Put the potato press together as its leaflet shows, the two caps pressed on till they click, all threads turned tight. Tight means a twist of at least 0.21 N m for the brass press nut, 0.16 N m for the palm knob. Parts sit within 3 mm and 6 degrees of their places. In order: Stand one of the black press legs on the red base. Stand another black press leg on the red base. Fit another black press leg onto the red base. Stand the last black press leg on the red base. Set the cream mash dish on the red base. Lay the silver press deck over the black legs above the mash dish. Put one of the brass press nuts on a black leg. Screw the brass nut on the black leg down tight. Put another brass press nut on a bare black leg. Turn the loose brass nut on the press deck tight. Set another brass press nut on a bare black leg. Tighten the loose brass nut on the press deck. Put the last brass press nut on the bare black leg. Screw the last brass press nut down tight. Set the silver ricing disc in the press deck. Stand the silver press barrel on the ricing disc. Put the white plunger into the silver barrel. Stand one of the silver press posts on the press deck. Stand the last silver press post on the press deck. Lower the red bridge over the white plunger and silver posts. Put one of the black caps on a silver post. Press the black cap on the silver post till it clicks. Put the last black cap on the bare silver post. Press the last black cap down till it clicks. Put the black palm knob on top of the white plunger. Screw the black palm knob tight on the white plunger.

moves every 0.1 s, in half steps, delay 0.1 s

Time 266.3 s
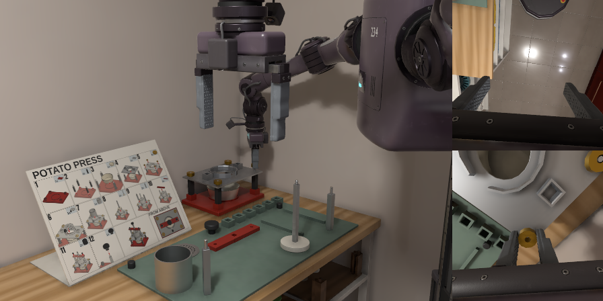C515 R525624653501600501497499600026e569524601 L504536406500600500576500436110e565463361

R502510497498500499500
R502508497
hold
R502500497
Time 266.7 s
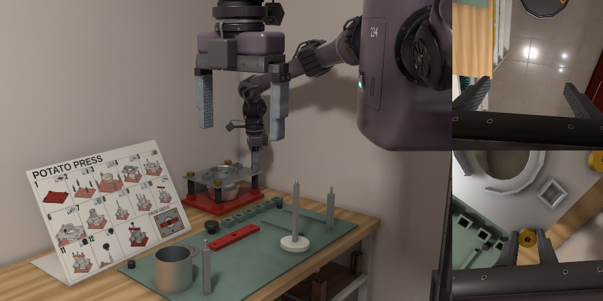C515 R525626653501600500497500600025e566526600 L504536406500600500576500435110e565463361

hold
hold
R501500498500544500504
R501500498500590500500
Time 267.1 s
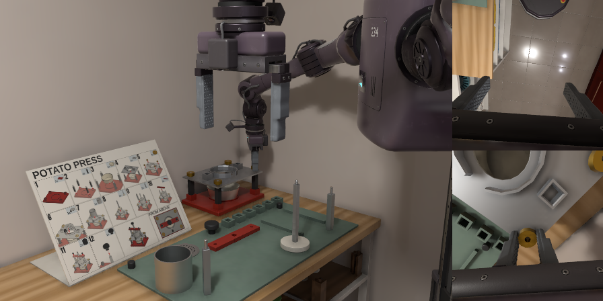C515 R525626653501600500519500598025e566526600 L504536406500600500576500436110e565463361

R501500498500606500500
R501500498502608501500
R502500497502608501500
R502500497499608502500
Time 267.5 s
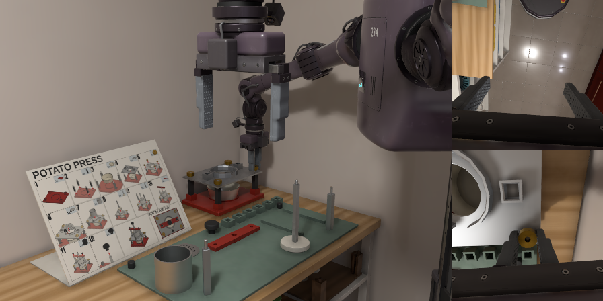C515 R525626653501600500578500562026e566528600 L504536406500600500576500435110e565463361

R502500497499608502500
R501500498500606500500
R501500498500606500500
R502500497502608501500
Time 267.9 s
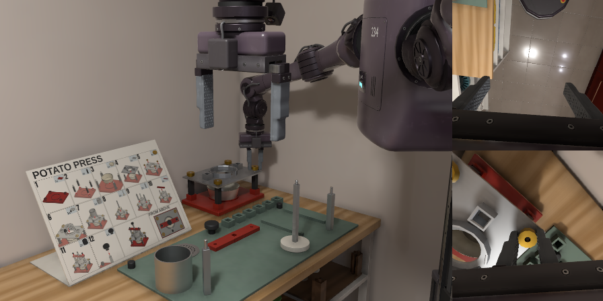C515 R525627654500600499599500487026e565530599 L504536406500600500576500435110e565463361

R504500498502608501500
R503500500499608502500
R503500500499606502500
R502500497500606500500
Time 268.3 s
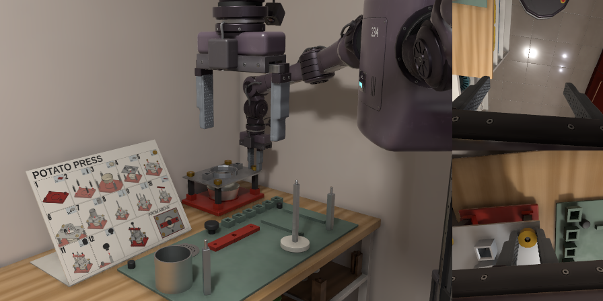C515 R525627654499600499551500414026e567532599 L504536406500600500576500436110e565463361

R502500497500608500500
R502500497500608500500
R502500497500608500500
R502500497500606500500
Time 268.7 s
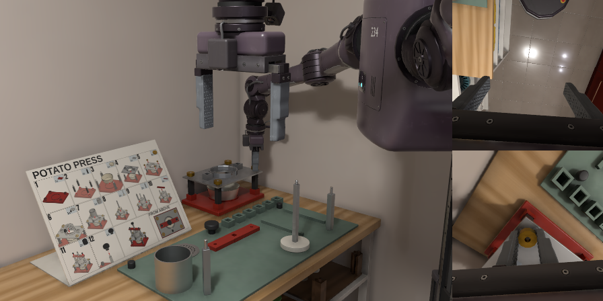C515 R525627654499600500482500402025e568533599 L504536406500600500576500435110e565463361

R504500498500606500500
R502500497500608500500
R504500495500608500500
R504500495502608501500
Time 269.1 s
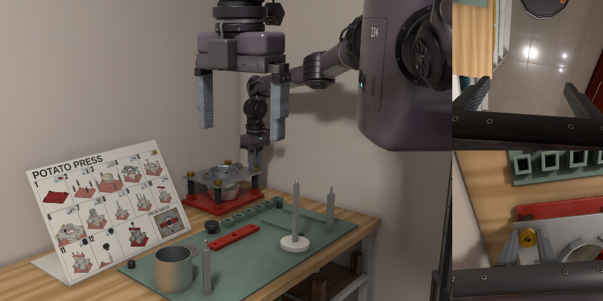C515 R525627654500600501417501445025e569535598 L504536406500600500576500436110e565463361

R502500497500606500500
R502500497499606502500
R502500497500608500500
R502500497500608500500
